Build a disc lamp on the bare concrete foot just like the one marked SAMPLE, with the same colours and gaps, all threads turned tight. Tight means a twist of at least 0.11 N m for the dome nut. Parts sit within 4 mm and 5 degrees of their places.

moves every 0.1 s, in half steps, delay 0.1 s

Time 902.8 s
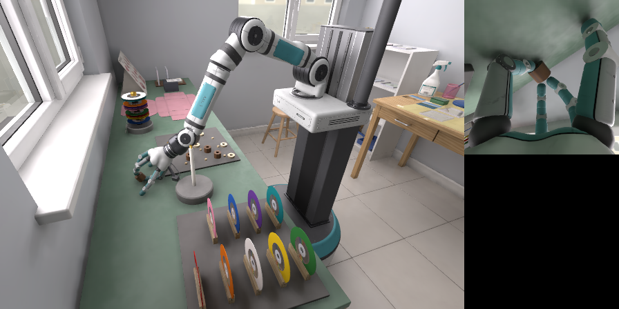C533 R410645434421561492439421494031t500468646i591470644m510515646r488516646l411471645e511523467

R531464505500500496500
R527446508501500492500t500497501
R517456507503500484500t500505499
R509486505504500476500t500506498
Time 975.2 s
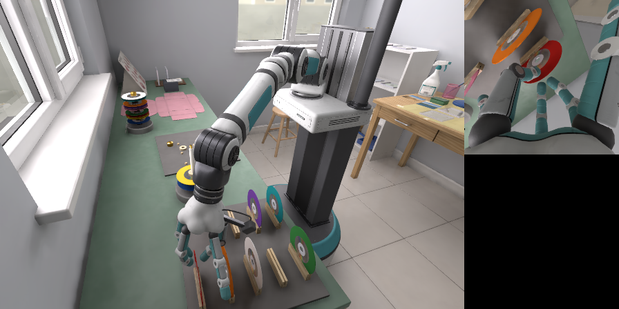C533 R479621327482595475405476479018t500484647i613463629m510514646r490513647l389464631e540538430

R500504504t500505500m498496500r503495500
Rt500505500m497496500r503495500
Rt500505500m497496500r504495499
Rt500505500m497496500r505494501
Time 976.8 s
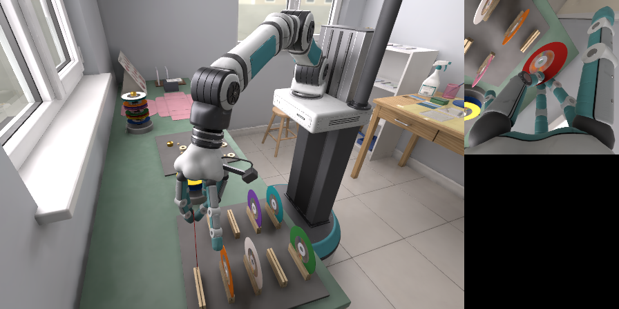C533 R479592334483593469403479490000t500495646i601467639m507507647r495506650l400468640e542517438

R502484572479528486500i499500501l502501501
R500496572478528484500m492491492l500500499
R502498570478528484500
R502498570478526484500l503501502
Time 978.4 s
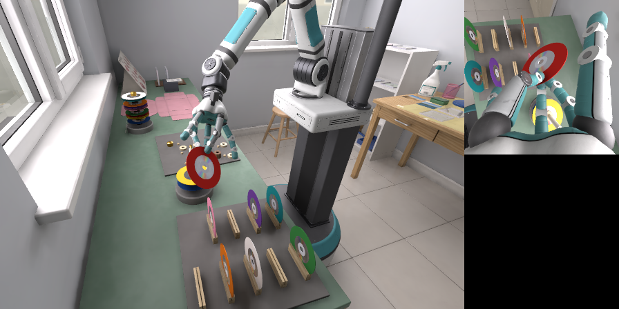C533 R480589392491567426431549553000t500495647i598468641m507507647r495506650l411471645e549480481

R502500568481518472500t501512492r511484488
R502500568481518472500
R502500570481516470500
R500500570481514470500
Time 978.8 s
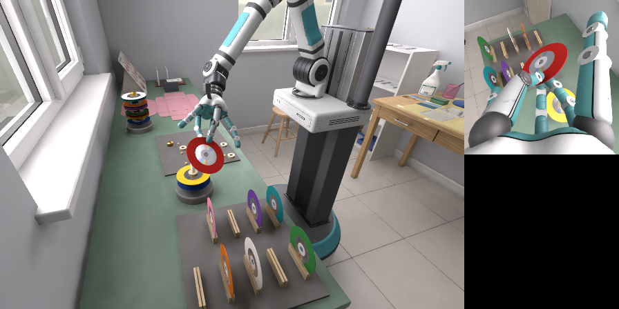C533 R480589406494558419451570553000t500494646i598468641m506507647r495505649l411471645e548479488

R500502570481514470500
R502502568483514469500
R504502568483512467500
R502502562483510469500
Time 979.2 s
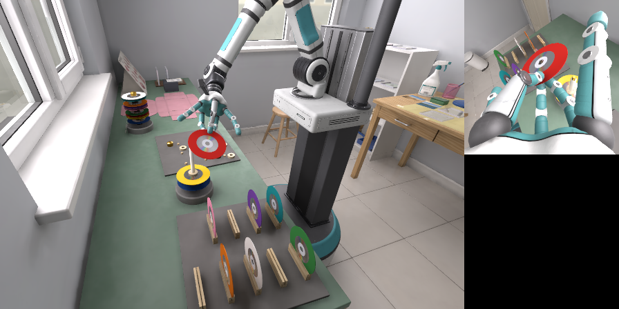C533 R480589420497547412474585546000t500494646i598468641m506507647r495505649l411471645e544480493

R501502556486510473500
R502502546488508479500
R503502538490504483500
R501500528493502487500
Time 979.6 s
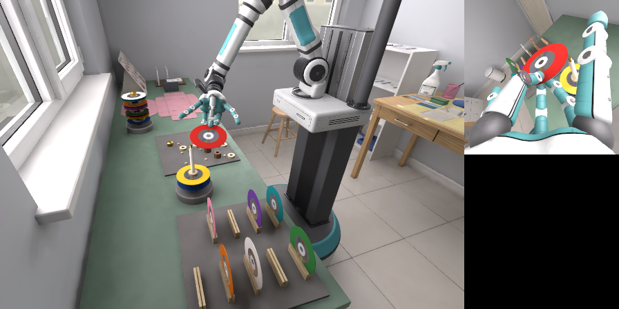C533 R481590431499538408494592538000t500494646i598468641m506507647r495505649l411471645e539482498

R500498520495502490500
R501500512497502494500t501512493r511483488
hold
hold
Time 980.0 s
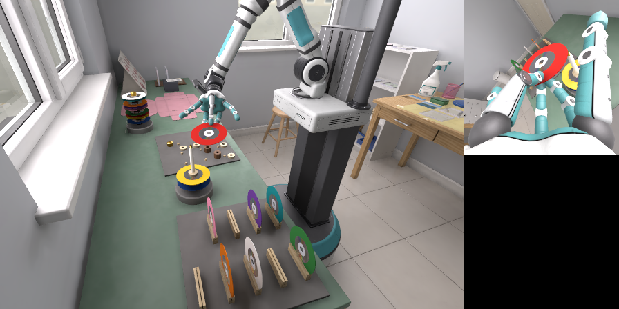C533 R481590435500535406500594535000t500494647i598468641m506507647r495505649l411471645e537483500

hold
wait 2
R502498500
hold
hold
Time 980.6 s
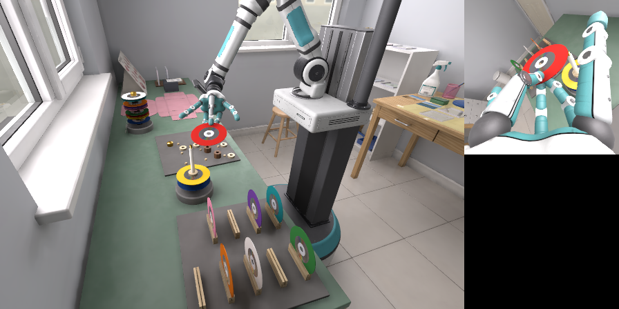C533 R481590434500535406500594535000t500494647i598468641m506507647r495505649l411471645e537483500

hold
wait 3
R475504494500496502500
R447510487500490504500
R432516482501486506500
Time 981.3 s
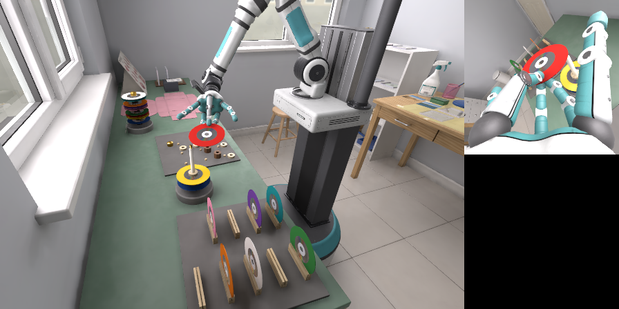C533 R477591433502536407499593536000t500494647i598468641m506507647r495505649l411471645e535484500

R432518484501488506500t501512493m492491493r511482487
R451522488500492504500
R473526494500496502500
R492528499
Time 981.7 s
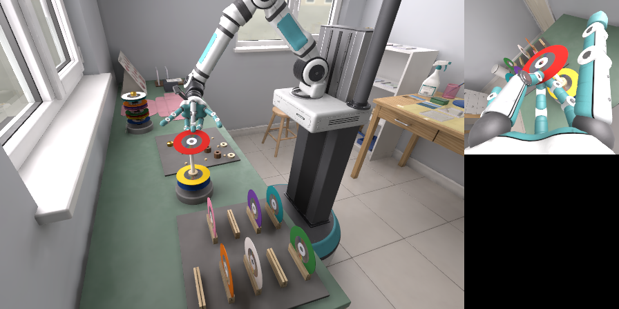C533 R465596430508536407493593536000t500494647i598468641m506507647r495505649l411471645e524492497

R498528500
R502530502
R502536502
R500554502
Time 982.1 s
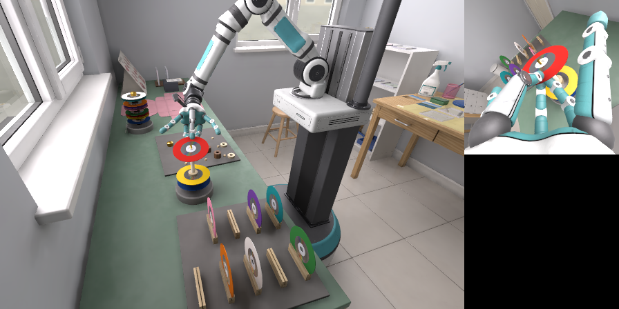C533 R464602430508536407493593536000t500494647i598468641m506507647r495505649l411471645e520497497

R500572500
R502582498
R502578500
R502560500
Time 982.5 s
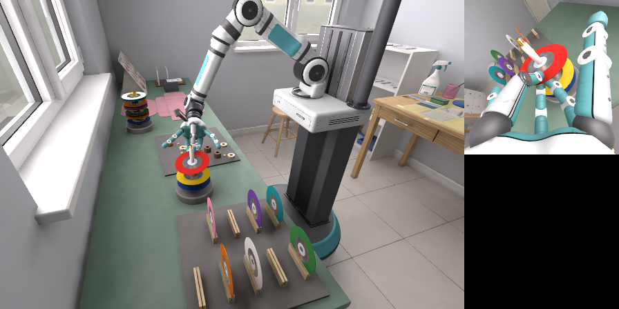C533 R464618430508536407493593536000t500494647i598468641m506507647r494505649l411471645e512506496

R502538500
R502516502t500512493m494490493
hold
hold
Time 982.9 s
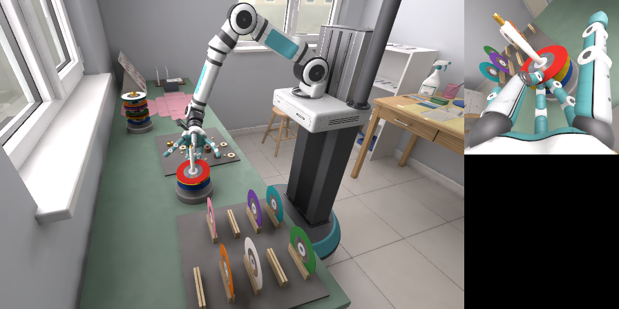C533 R464625430508536407493593536000t500493647i598468641m506507647r494504649l411471645e507513495

hold
R500498498t500506497i501500499m497495497r506491494
Rt500501500i501500500m499500500r500499500
R502498498t500499500m500501500r499501498
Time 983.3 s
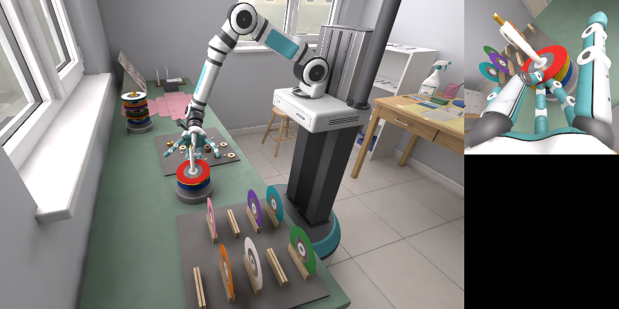C533 R464625430508536407493593536000t500493647i597468642m506507647r494505649l411471645e507513495

R502498500m501501499r499501498
R503494512t500499499m501500499
R501488532i499500501m501501500r500501499
R501476554502500502500t500495499i500500501m502503500r498504499l498499499
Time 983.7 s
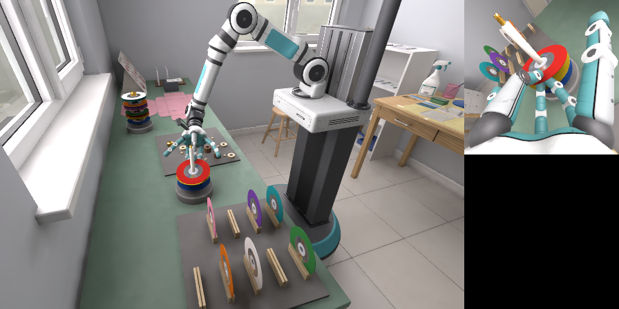C533 R464625431508536407493593536004t500491647i598468641m508508647r493507648l411471645e507512495

R498468568504498504500t500491499i507498495m504506500r495509499l488496494
R494476565515498511500t500489500i510497492m505509500r495509499l484495491
R491492553524498518500t500490500i508497494m506510500r495509500l485495490
R488502541530496521500t500490500m507510500r495509500l488496491
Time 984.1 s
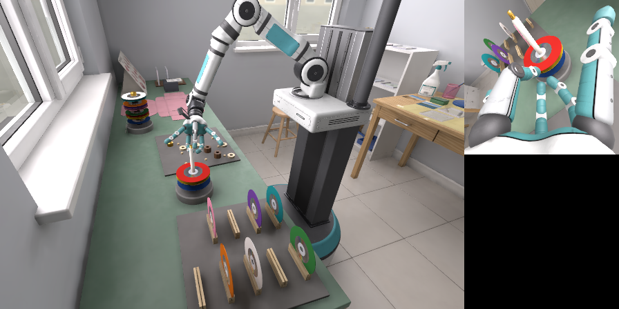C533 R463620444506544410487589543021t500481646i604466637m511515646r489514646l399467639e511506502

R487508537532494521500t500490500i504499497m507510500r494509500l491497493
R487510535532494521500t500489500i505499496m507510500r493510500l494498495
R487510533532494521500t500491500i505499496
R487508533532492519500t500495500i504499496l499500499
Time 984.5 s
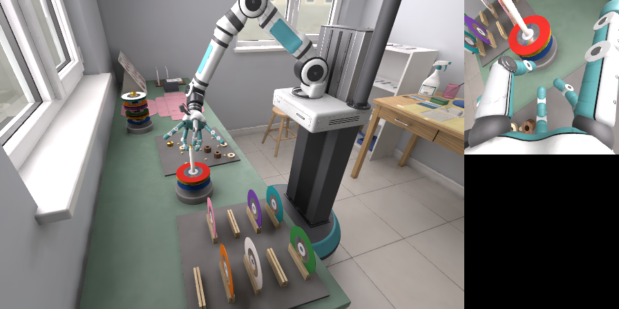C533 R460623453501563423472574561047t500468646i609465633m519526646r482525646l388464630e516500503

R489508533532492519500i503499497m501501500
R489508533532490519500i502499498r499501500l499500499
R489510533534490517500l498499498
R487510533533490515500
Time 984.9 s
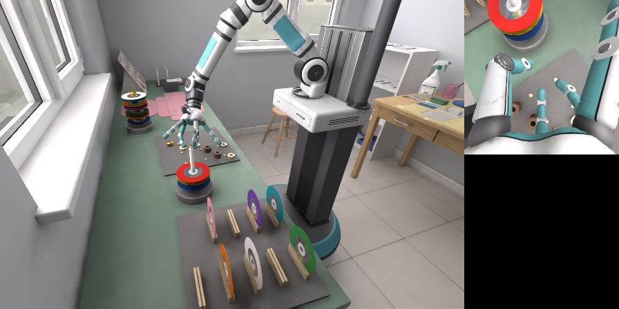C533 R457626460496579439458554573054t500465646i613464629m521529646r480528647l389464631e521495502

R487510533533490515500
R487508533533488515500l499500499
R489510533533488513500
R489510533535488511500
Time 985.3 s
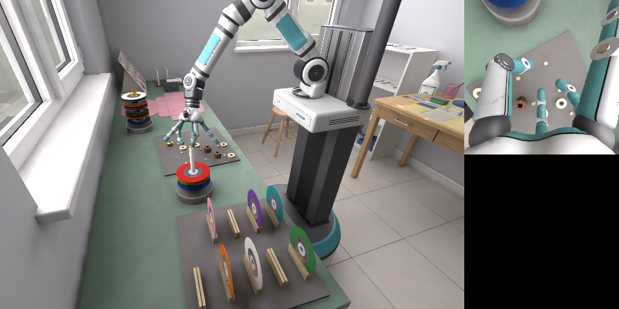C533 R454629468491591460447530580054t500465646i613463629m521529646r479528647l387463630e524493500

R487510533535488511500
R487512533535488511500l498499498
R487514533535486509500
R489518533535486507500
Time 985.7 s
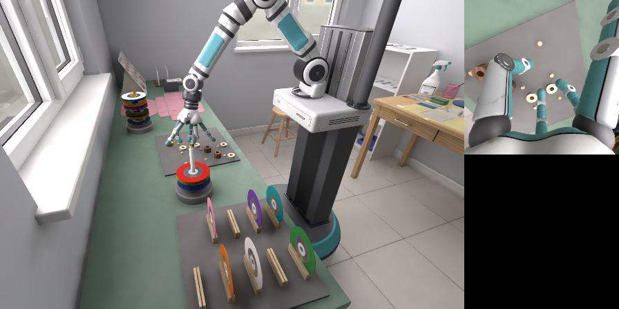C533 R451632475486598483438505579054t500465646i613463629m521529646r479528647l388464630e524492497

R489522533535488507500l500500499
R491526529531488505500
R490528525526490504500
R492528521522492504500
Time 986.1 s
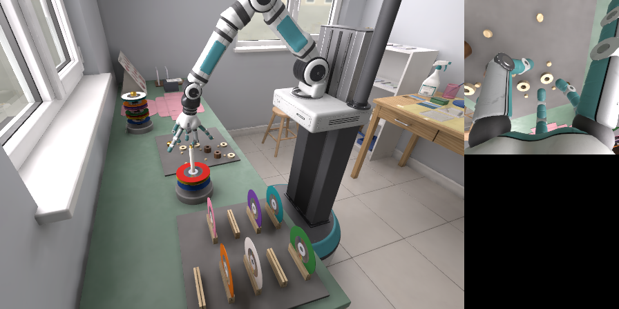C533 R448637482483598504431485571054t500465646i613463629m521529646r479528647l388464629e522495493

R494522519520494502500l500500501
R497516514514496503500
R499510510508496501500l500500501
R501504506
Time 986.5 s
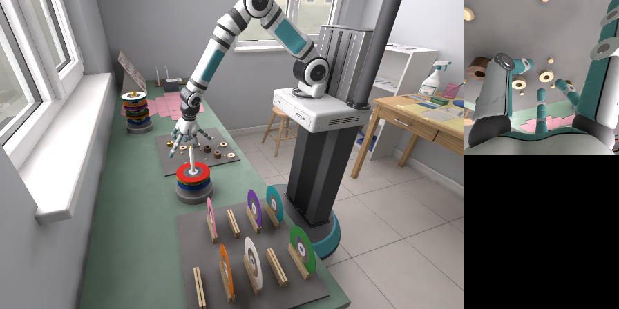C533 R446642486481597516429475566054t500465646i613463629m521529646r479528647l387463629e518499491

R500500502502500500500
Rl499500499
hold
Rt500510500i503499496m505508500r495508500l496499495
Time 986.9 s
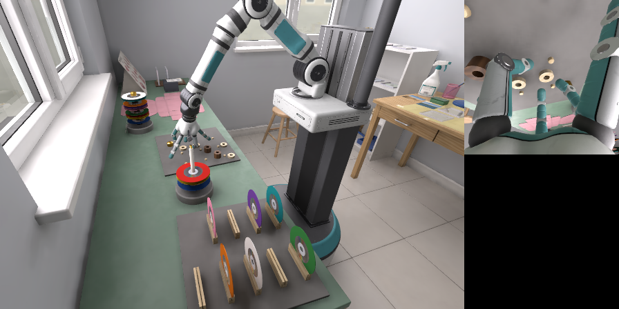C533 R446642486481597517428474565054t500465646i613463629m521529646r479528647l389464631e518500490

Rt500510501
Rt500511501i501499498m506508500r495508500
Rt500511500i497501502r496505500l495498495
Rt500511499m502502500
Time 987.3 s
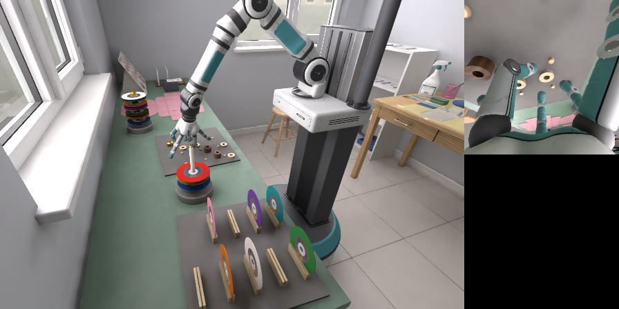C533 R446642486481597517428474565059t500477648i613463628m527537646r474536647l388464630e518500490

Rt500513497
Rt500515495l497499496
Rt500515494
Rt500511495l498499497
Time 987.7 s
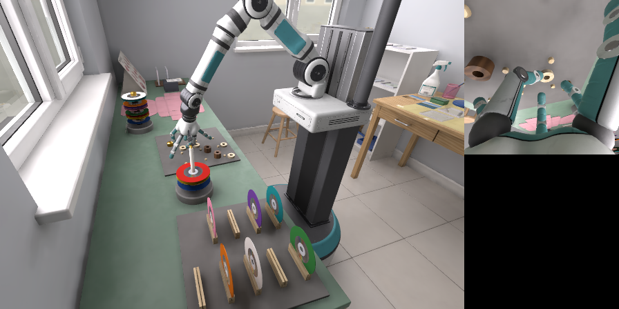C533 R446642486481597517428474565051t500494644i610464630m528538646r472538647l384462626e518500490

Rl496499495
Rl496499495
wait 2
R502514502t500499501l498499498
R504530504
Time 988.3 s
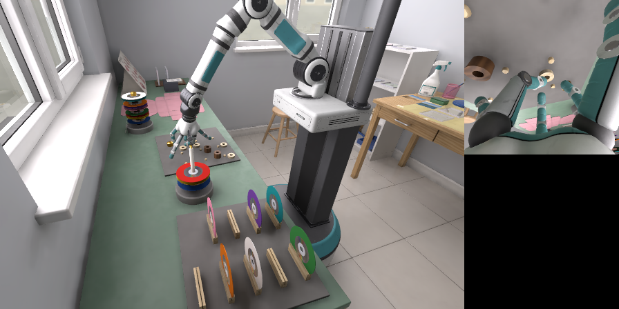C533 R446642486481597517428474565048t500502640i610464630m528538646r472538647l385463627e518500490

R504536504
R502528502
R502516502l499500498
hold
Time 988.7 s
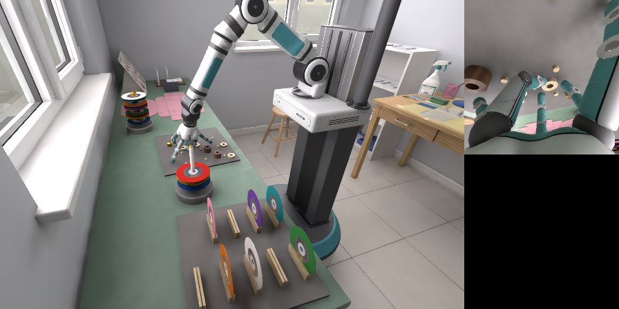C533 R447649487481597517428474565047t500501641i610464630m528538646r472538647l384462626e515504489

Rt500499501
Rl498499498
Rm499499501r502498500l498499498
Rt500501500r501498501
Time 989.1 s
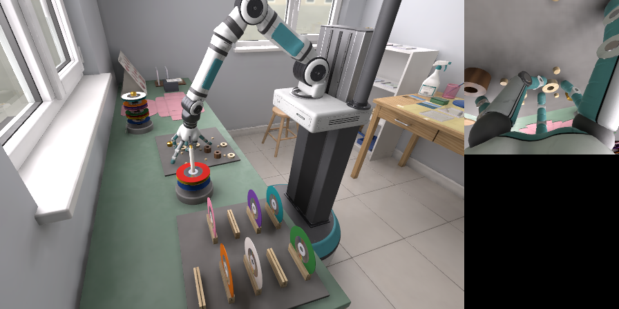C533 R447650487481597517428474565048t500502640i610464630m528538646r472538647l386463628e514504489

Rm499498501
Rt500501500m498498500r502498500l499500498
Rm498497500r502497500
Rm498497500r502497500
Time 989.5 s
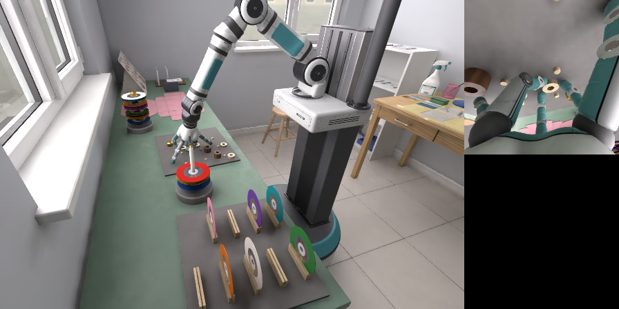C533 R447650487481597517428474565045t500503640i610464630m526536647r474536647l385463627e514504489

Rt500499500m498497500r502497500l498499498
Rm498497500r502497500l498499498
Rm498497500r502497500
Rm498497500r502497500
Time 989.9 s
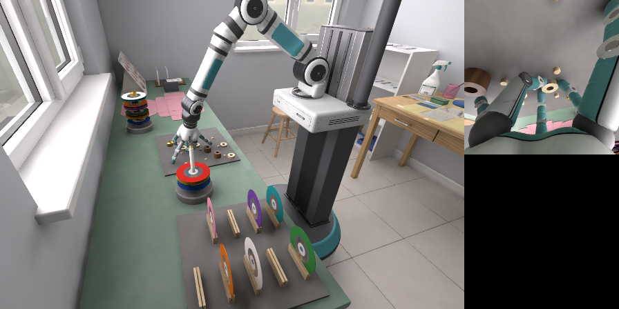C533 R447650487481597517428474565039t500502640i610464630m524532647r476533647l385463627e514504489

Rt500500499m497497499r503497499l499500498
Rm496497499r503497499
Rm496497499r504497499
Rm495498499l498499498
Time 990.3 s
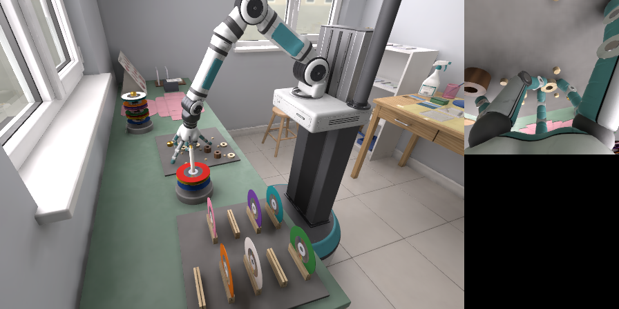C533 R447650487481597517428474565036t500502639i610464630m523530647r477530647l387463629e514504489

R500504502m495498499r505498499l498499498
R500510502
Rm497499500r503499500
hold
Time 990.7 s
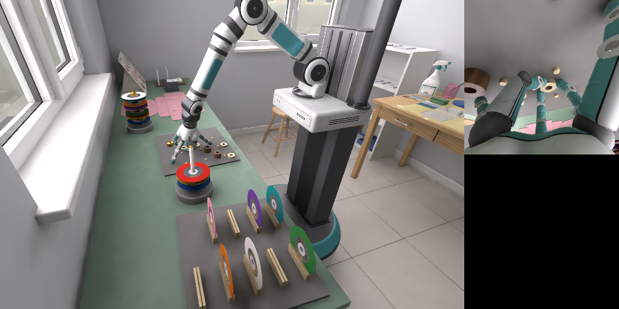C533 R446650487480596518429474565035t500502639i610464630m522529647r477529647l385463627e514504489

R502504502t500502499l499500499
R504500502t500503499
R502496502t500503499
R502488502t500503499r502499500l499500498
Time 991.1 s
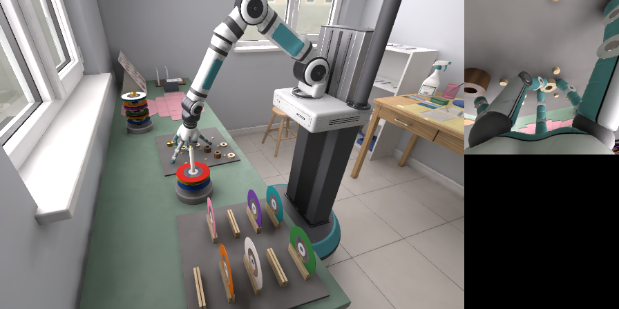C533 R446650487480596518428474565036t500504639i610464630m522529647r477530647l385463627e514504489

R502464500t500501500
R504438496t500499501
R510420477
R516414456
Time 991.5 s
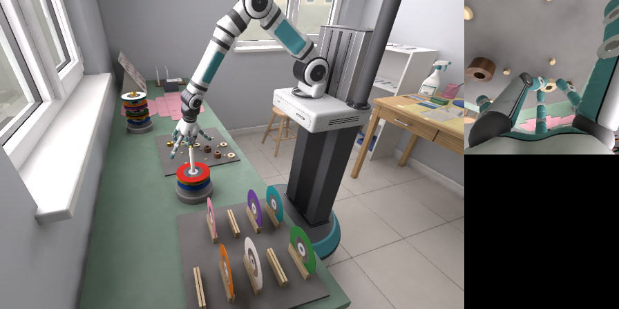C533 R447641486481597517428474565037t500504640i610464630m522530647r476530648l387464629e518500490

R521422438t500499500l498499498
R525434425t500498501
R525440419t500497501
R525440417t500499501
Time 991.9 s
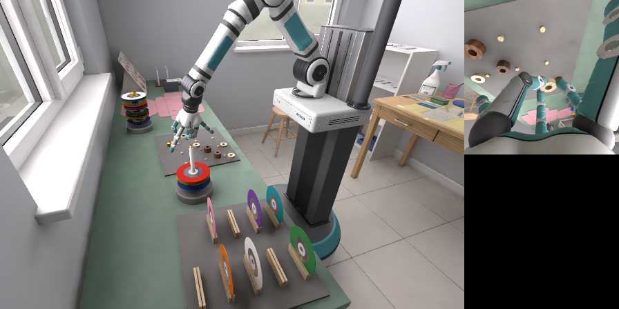C533 R451625471481597517428474565035t500502641i610464630m522529647r476530648l387463629e529491486

R527440419t500501499
R527440421
R527440419
R525440419
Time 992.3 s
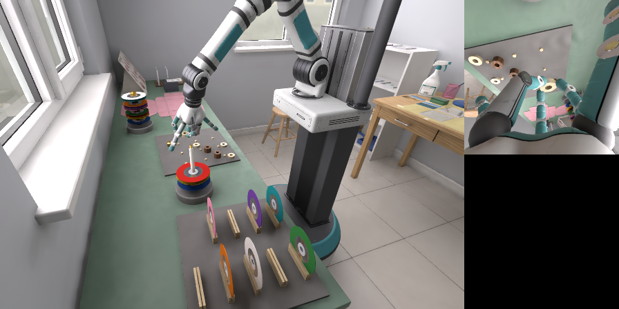C533 R457612453481597517428474565035t500502640i610464630m522529647r476530648l386463628e537487481

R527440419
R527442419
R527446417
R527454419
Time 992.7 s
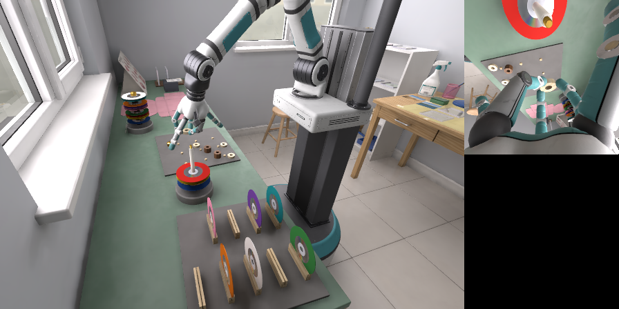C533 R462600435481597517428474565035t500502640i610464630m522529647r476530648l386463628e543485477

R525470423
R522486430
R519498442
R516504454
